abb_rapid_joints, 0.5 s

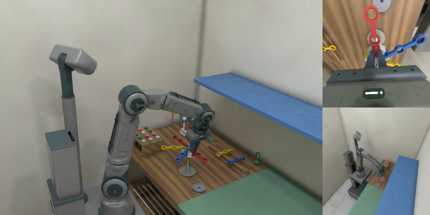R joints 24 6 20 109 13 68 -102, 464 22 153, -2 25 -97, -100 -6 0, 9. Torso joints 376. Base. Camera -287 -1035 934, 43 81 -40, 89 -46 3
MoveAbsJ [23.6,6.1,20.1,108.9,13.4,68.0,-102.5], vmax, fine, tool0;
g_MoveTo 9.0;
Set_torso [376.4];
Set_base [0.0,0.0,0.0];

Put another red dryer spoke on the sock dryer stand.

MoveAbsJ [23.6,6.0,20.1,108.6,13.5,68.3,-102.4], vmax, fine, tool0;
g_MoveTo 23.0;
